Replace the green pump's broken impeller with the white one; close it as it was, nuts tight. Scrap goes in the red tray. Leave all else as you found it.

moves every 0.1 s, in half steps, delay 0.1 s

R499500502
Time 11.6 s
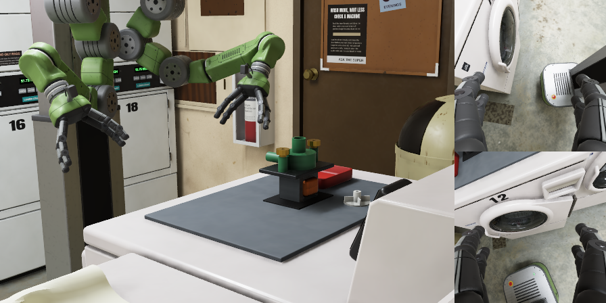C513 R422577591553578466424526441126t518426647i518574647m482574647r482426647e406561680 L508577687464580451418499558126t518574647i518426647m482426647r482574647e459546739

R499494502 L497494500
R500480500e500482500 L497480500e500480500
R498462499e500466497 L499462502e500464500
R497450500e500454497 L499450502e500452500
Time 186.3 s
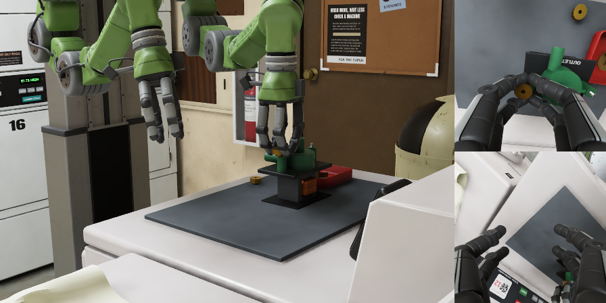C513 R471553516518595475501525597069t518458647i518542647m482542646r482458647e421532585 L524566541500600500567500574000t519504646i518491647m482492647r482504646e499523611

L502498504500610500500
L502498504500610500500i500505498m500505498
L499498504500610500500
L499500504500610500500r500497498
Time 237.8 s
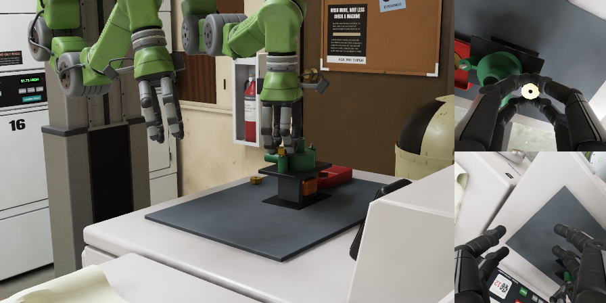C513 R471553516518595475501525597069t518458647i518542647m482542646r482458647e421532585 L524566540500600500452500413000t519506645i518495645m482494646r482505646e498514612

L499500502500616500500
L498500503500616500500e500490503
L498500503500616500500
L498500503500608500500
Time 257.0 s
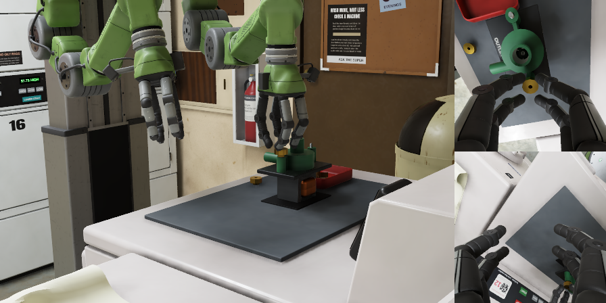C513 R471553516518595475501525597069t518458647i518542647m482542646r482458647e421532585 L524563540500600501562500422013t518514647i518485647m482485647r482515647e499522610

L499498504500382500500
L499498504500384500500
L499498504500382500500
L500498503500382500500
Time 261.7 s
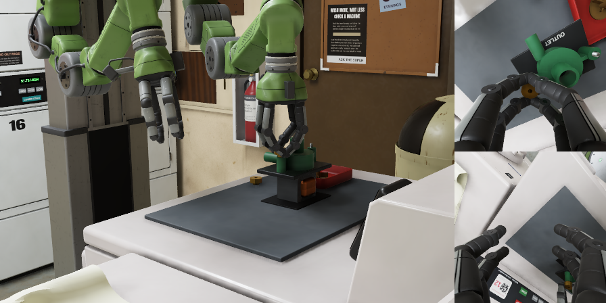C513 R471553516518595475501525597069t518458647i518542647m482542646r482458647e421532585 L524566540500600501598500520000t519501645i518495647m482497645r482504646e499527609

L499498504500610500500t499493497i500515493m500511495r500488494
L499498504500610500500t499494497i500514493m500510495r500488494
L499498504499610502500r500489494
L501498506499610502500i500513494m500509496r500489495
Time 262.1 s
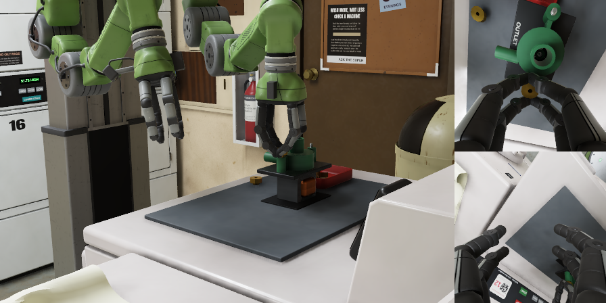C513 R471553516518595475501525597069t518458647i518542647m482542646r482458647e421532585 L524566540500600501583500444000t519502645i518495647m482497646r482504646e499525610

L501498506498610499500i500513493m500510495
L499498504498612499500i500514493r500488494
L499498504500612500500t499493497
L500498503500610500500m500510495r500487494
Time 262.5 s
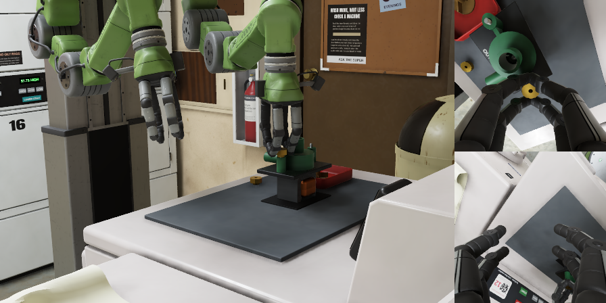C513 R471553516518595475501525597069t518458647i518542647m482542646r482458647e421532585 L524566540501600500518500402000t519502646i518496647m482498645r482505646e499523611

L500498503500610500500
L499498504500610500500t499494497i500512494m500509496r500489495
L499498504499610502500t499495497m500508496
L499498504499610502500i500511495r500490495
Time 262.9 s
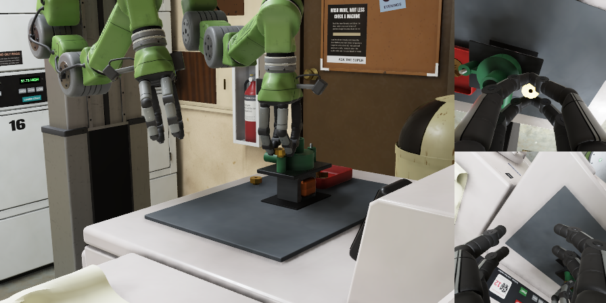C513 R471553516518595475501525597069t518458647i518542647m482542646r482458647e421532585 L524566540501600500443501418000t519502646i518496647m482498645r482505646e498520611

L499498504500610500500i500512494r500489495
L499498504498602499500t499493497i500514494m500510495r500487494
L499498504498566499500t499492496i500515492m500511494r500486493
Lt499493497i500514493m500511495
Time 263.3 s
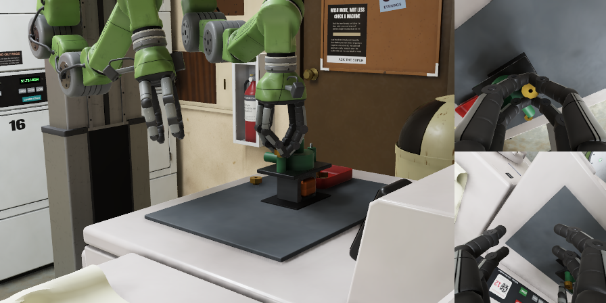C513 R471553516518595475501525597069t518458647i518542647m482542646r482458647e421532585 L524566540500600500402500481000t519502645i518496647m482498645r482505646e498518612

Lt499494498i500512494m500509496r500489495
Li500513494
Lt499495497i500512494m500508496
L499496504t499499498i500507496m500503498r500494497
L499492504t499507500i500497499m500495500r500503499
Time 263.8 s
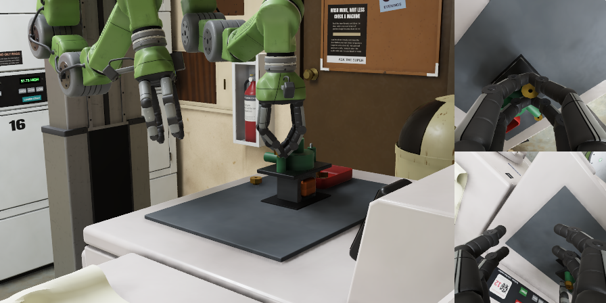C513 R471553516518595475501525597069t518458647i518542647m482542646r482458647e421532585 L524566540501600499400501492000t519502646i518496647m482498646r482505646e498517612

L499484504t499512501i500490500m500489501r500509500
L499476504500496500500t499512501i500489500m500488501r500511500
L499478504499472502500t499510501i500490500m500489501r500510501
L499488504500444500500t500504501i500495501m500494501r500505501
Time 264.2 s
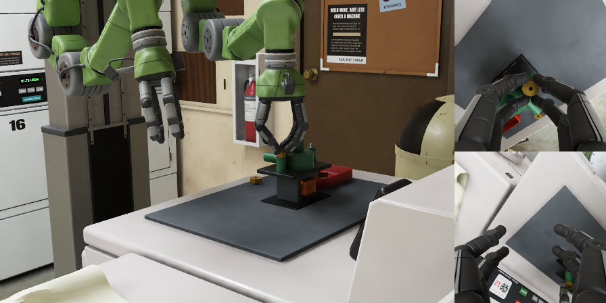C513 R471553516518595475501525597069t518458647i518542647m482542646r482458647e421532585 L524564540501600500400500491007t518512646i518489646m482490646r482511646e498516612

Re502502497 L500496503500414500500t500500501i500499500m500498500r500501500e502496497
L500498500500394500500t500498500i500501500m500501500r500499500
L500500503500384500500
L499498504500382500500
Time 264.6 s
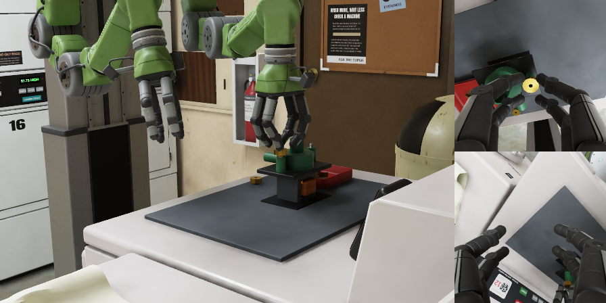C513 R471553516518595475501525597069t518458647i518542647m482542646r482458647e421532585 L524563540500600500420500440015t518515647i518485646m482485646r482516646e498516612

L499496504500382500500
L498498503500382500500
L499500504500382500500
L500498503500382500500
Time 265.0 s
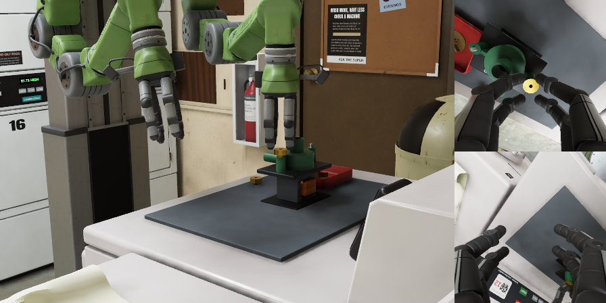C513 R471553516518595475501525597069t518458647i518542647m482542646r482458647e421532585 L524563540500600500503500400013t518514647i518485646m482485646r482515646e499520611

L500498503500382500500
L500498503500382500500
L500498503500382500500
L499498504500382500500
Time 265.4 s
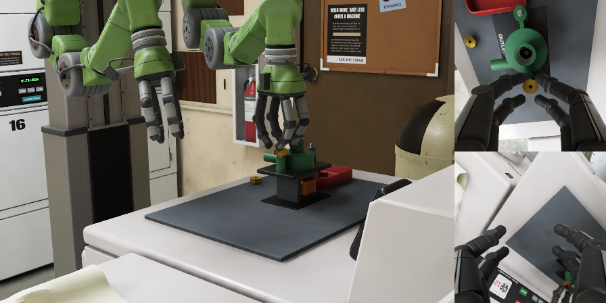C513 R471553516518595475501525597069t518458647i518542647m482542646r482458647e421532585 L524563540500600500570500429013t518514647i518485646m482486646r482515646e499522610

L499498504500382500500
L499498504500382500500
L500498503500382500500
L500498503500382500500
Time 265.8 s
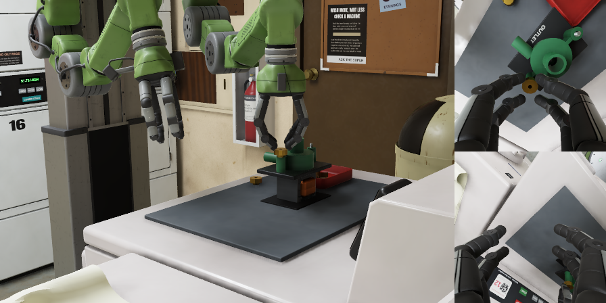C513 R471553516518595475501525597069t518458647i518542647m482542646r482458647e421532585 L524563540500600500600500505013t518514647i518485646m482486646r482515646e499524609

L500498503500382500500
L499498504500382500500
L499498504500382500500
L499498504500384500500
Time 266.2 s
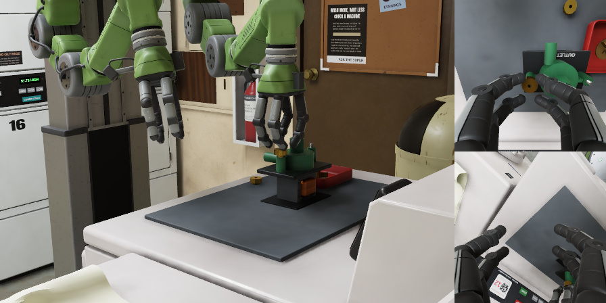C513 R471553516518595475501525597069t518458647i518542647m482542646r482458647e421532585 L524562540500600500562500579013t518514647i518485646m482486646r482515646e500526609

L500498503500384500500
L499498504500382500500
L499498504500382500500
L499498504500382500500
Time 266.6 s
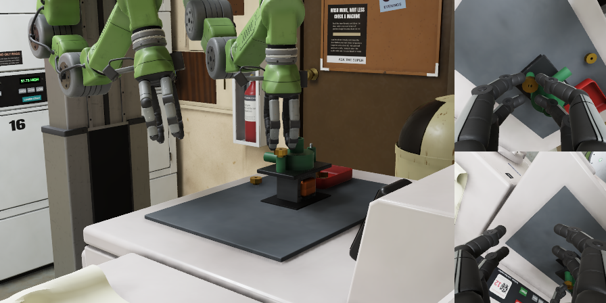C513 R471553516518595475501525597069t518458647i518542647m482542646r482458647e421532585 L524563540500600500482500598013t518514647i518485646m482486646r482515646e500527608

L499502504498382499500
L499508504498386499500
L498514503500404500500
L499516504500428500500
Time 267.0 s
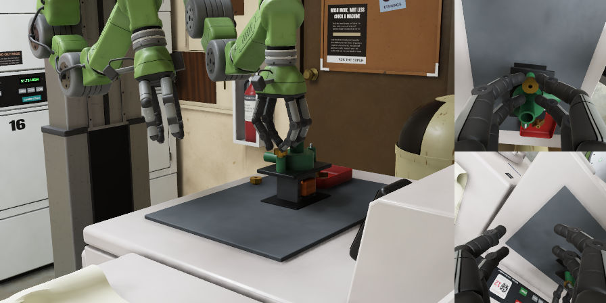C513 R471553516518595475501525597069t518458647i518542647m482542646r482458647e421532585 L524564540500600500411500545013t518514647i518485646m482486646r482515646e499528609

L499512504500460500500
hold
hold
hold
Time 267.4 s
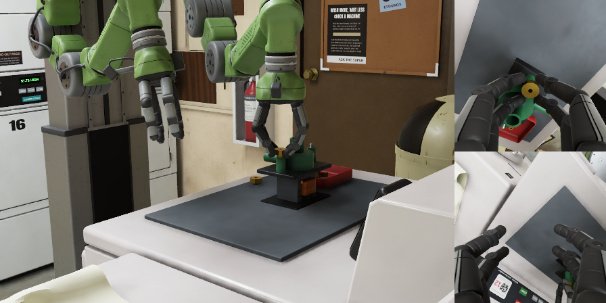C513 R471553516518595475501525597069t518458647i518542647m482542646r482458647e421532585 L524566540500600500402500522013t518514647i518485646m482486646r482515646e499529609

Lt500495500i500504500m500505500r500495500
L499498504500502500500
L499498504500504500500t500495500i500504500m500505500r500495500
L499498504498506499500t500494500i500505500m500505500r500495500
L499496504498508499500t500494500i500505500m500505500r500495500
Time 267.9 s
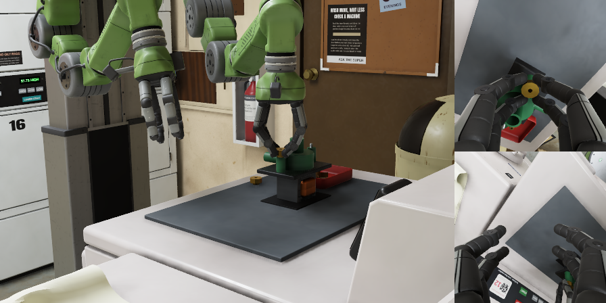C513 R471553516518595475501525597069t518458647i518542647m482542646r482458647e421532585 L524566540500600500403500523005t518510647i518489646m482490647r482511647e499529609

L499496504500512500500i500505500m500505500r500495500
L499498504500518500500t500497498i500503498m500503498r500497498
L501498506499526502500t500491496i500511495m500511495r500489495
L501498506499546502500t500489495i500514494m500514494r500486494
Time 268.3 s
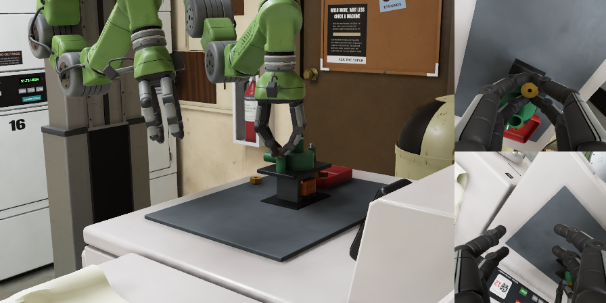C513 R471553516518595475501525597069t518458647i518542647m482542646r482458647e421532585 L523566540500600500405500532000t518506647i518491647m482493647r482508647e499529609

L499498504500568500500
L499496504500588500500i500512495m500511495r500489495
L499496504500602500500t499495497i500510495m500509495r500490495
L499496504500608500500i500511495m500510495r500489495
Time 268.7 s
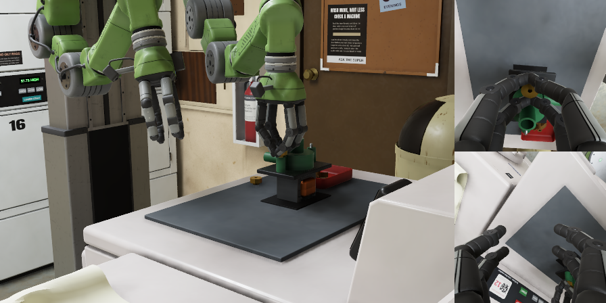C513 R471553516518595475501525597069t518458647i518542647m482542646r482458647e421532585 L524566540500600500428500570000t519501645i518494646m482497646r482504646e499529609

L499498504500608500500t499493497i500513494m500512494r500487494
L499496504500610500500t499492496i500515493m500514493r500485493
L499496504500610500500i500515492r500485492
L499498504500608500500t499494497i500513494m500512494r500487494
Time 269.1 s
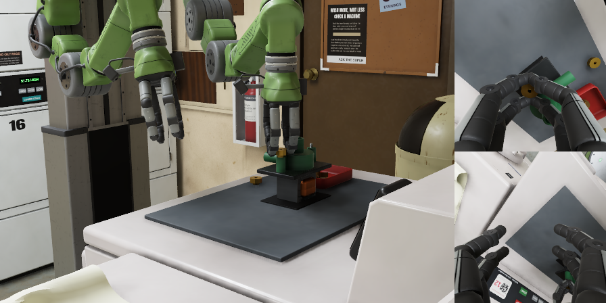C513 R471553516518595475501525597069t518458647i518542647m482542646r482458647e421532585 L524566540500600500498500600000t519500645i518494646m482497645r482504646e499529609

L499498504499608502500r500488494
L499496504499610502500
L498498506500610500500
L498498506500610500500m500511495
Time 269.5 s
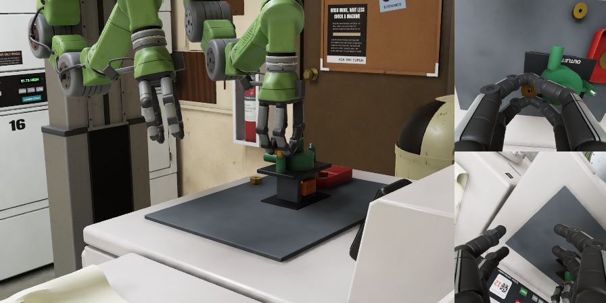C513 R471553516518595475501525597069t518458647i518542647m482542646r482458647e421532585 L524566540499600500569500572000t519501645i518494646m482497646r482504646e499528609

L499498504500610500500i500512494r500488494
L499498504500608500500
L498498506498606499500t499495497
L499498504500594500500t499497498i500509496m500507496r500492496
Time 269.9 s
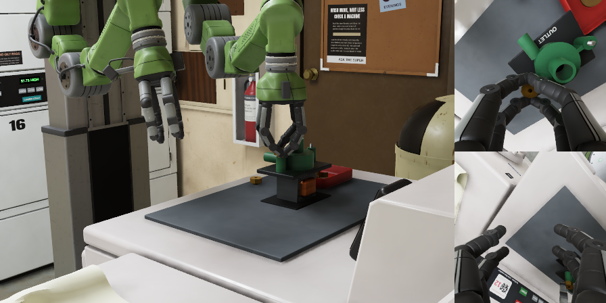C513 R471553516518595475501525597069t518458647i518542647m482542646r482458647e421532585 L524566540500600501600500503000t519500645i518494646m482497646r482505646e499526609

L499498504500578500500t499496498i500511495m500509496r500489495
L499498504500558500500t499492496i500515492m500512493r500484492e501502498
L499498504500542500500i500517491m500513493r500482491
L501498506500526500500t499492496i500518491m500513493
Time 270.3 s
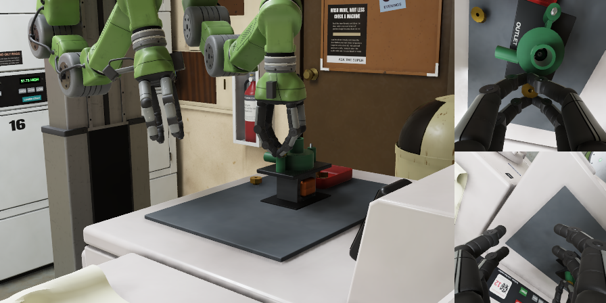C513 R471553516518595475501525597069t518458647i518542647m482542646r482458647e421533585 L523566540500600501586500448000t519500645i518493647m482498645r482507647e499526610

hold
L501498506
hold
Lt499492496
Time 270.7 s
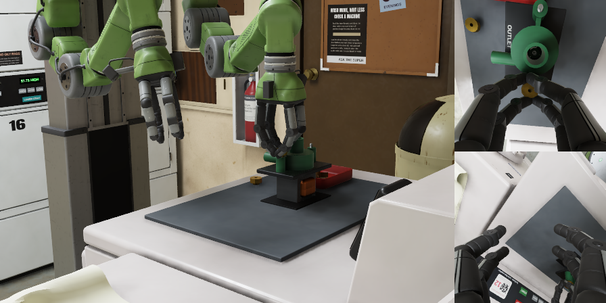C513 R471553516518595475501525597069t518458647i518542647m482542646r482458647e421533584 L523566540500600501579500439000t519500645i518491648m482498645r482508647e499526610

Lt499498498i500513493m500507496r500487493
Lt499509501i500501497m500494500r500500498
Lt499517501i500492498m500485501r500509499
Lt499516502i500491500m500485502r500510500
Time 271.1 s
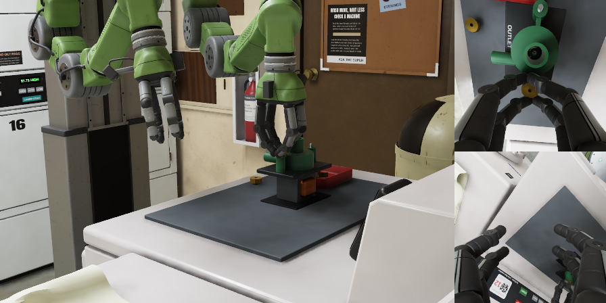C513 R471553516518595475501525597069t518458647i518542647m482542646r482458647e421533585 L523566540500600501579500439000t519502645i518491647m482497645r482509647e499526610

Lt499513501m500486501r500510500
Lt500504501m500494501
L499498502t500501500m500498500r500502500
Lt500499500i500499500
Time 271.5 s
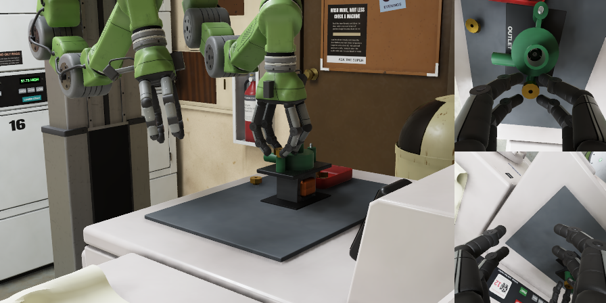C513 R471552516518595475501525597069t518458647i518542647m482542646r482458647e421533584 L524566541500600501579500439021t518520647i518482647m482481647r482518646e499526610

hold
L499494504
L500472507500496500500
L498452513500486500500
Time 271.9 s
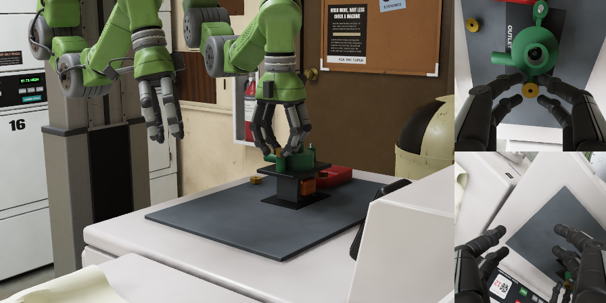C513 R471553516518595475501525597069t518458647i518542647m482542646r482458647e421533584 L523566540500600501579500439021t518519647i518482647m482481647r482519647e499526610

L491452536498454499500
L484470563500420500500
L480498579500402500500
L479518584502396501500
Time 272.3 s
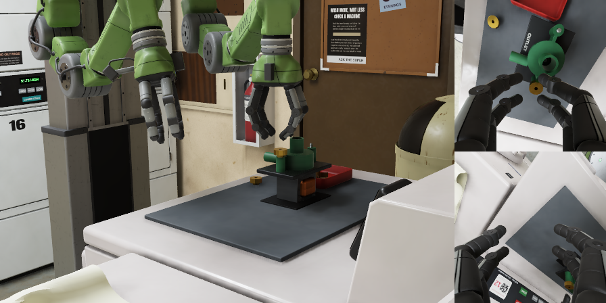C513 R471553516518595476501525597069t518458647i518542647m482542646r482458647e421533584 L522558546501600500594500466021t518519647i518481647m482481647r482519647e497523615

L479536581502394501500
L482544576502394501500
L483552572502394501500e478538571
L482556569502394501500e478534571
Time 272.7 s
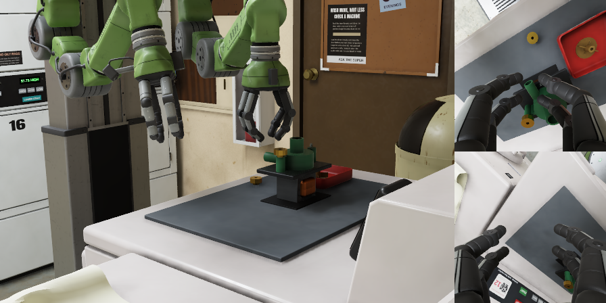C513 R471552516518595475501525597069t518458647i518542647m482542646r482458647e421533584 L518564563500600500592500539021t518519647i518481647m482481647r482519647e493529630

L482556566502396501500e478532568
L484558560502402501500e480530562
L488548543500420500500e484524545
L493540527500440500500
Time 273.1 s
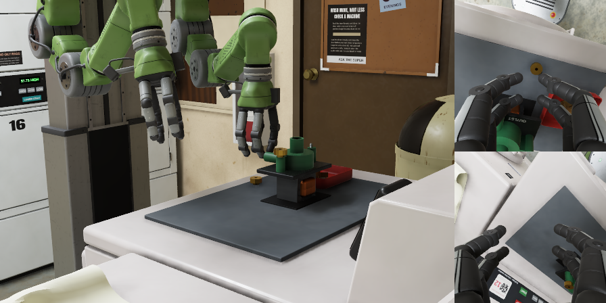C513 R471553516518595475501525597069t518458647i518542647m482542646r482458647e421532585 L514575576500600500542500591021t518519647i518481647m482481647r482519647e488536644

L496522512500466500500
hold
L500500500
hold
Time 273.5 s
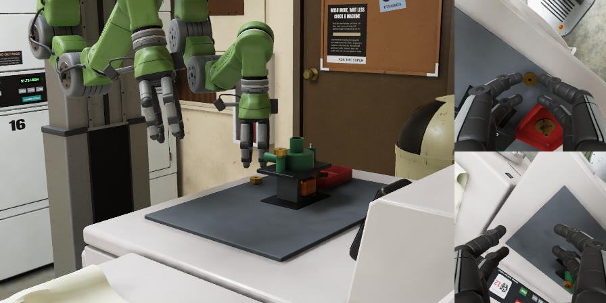C513 R471553516518595475501525597069t518458647i518542647m482542646r482458647e421533584 L513581579500600500515500599021t518519647i518481647m482481647r482519647e486540648

L498502503
L498518503
L499536504
L500544503
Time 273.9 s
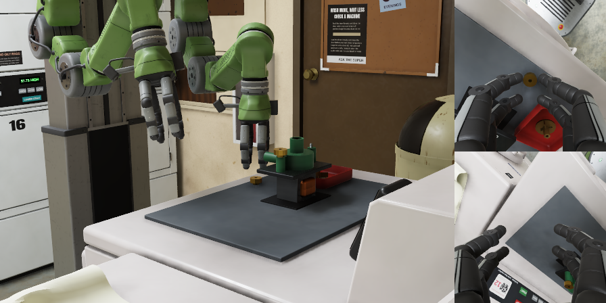C513 R471552516518595475501525597069t518458647i518542647m482542646r482458647e421533584 L513583579500600500515500599021t518519647i518481647m482481647r482519647e486541648

L500540503
L500526503
hold
hold
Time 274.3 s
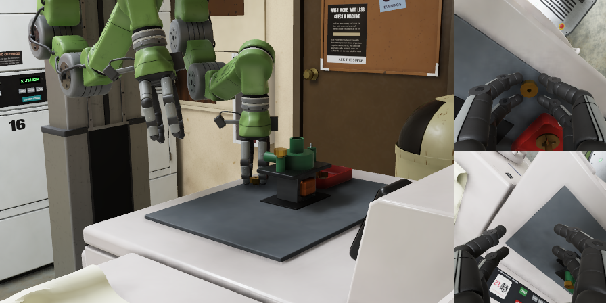C513 R471553516518595475501525597069t518458647i518542647m482542646r482458647e421533584 L513591579500600500515500599021t518519647i518481647m482481647r482519647e486545649

hold
Lt500495500i500506500m500505500r500495500
hold
Lt500495500i500506500m500505500r500495500
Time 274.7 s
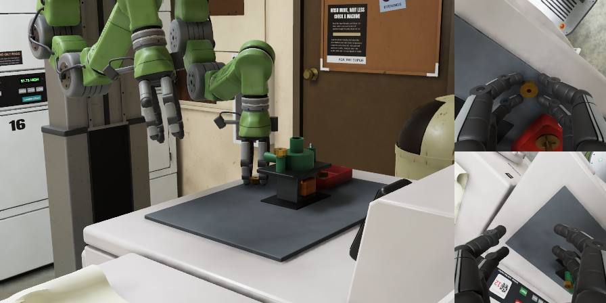C513 R471552516518595475501525597069t518458647i518542647m482542646r482458647e421533584 L513591579500600500515500599017t518516647i518484647m482483647r482517647e486545649

Lt500495500i500506500m500505500r500495500
Lt500495500i500506500m500505500r500495500
Lt500495500i500506500m500505500r500495500
Lt500495500i500506500m500505500r500495500
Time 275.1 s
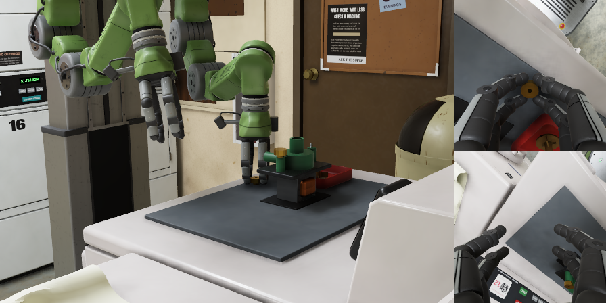C513 R471553516518595475501525597069t518458647i518542647m482542646r482458647e421533584 L513591579500600500515500599003t518510647i518490647m482489647r482511647e486545649

Lt500495500m500505500r500495500
L499492502i500501499m500506500r500499500
L499480502t500496498i500508496m500506497r500494497
L499472502t500492496i500514493m500512494r500488494
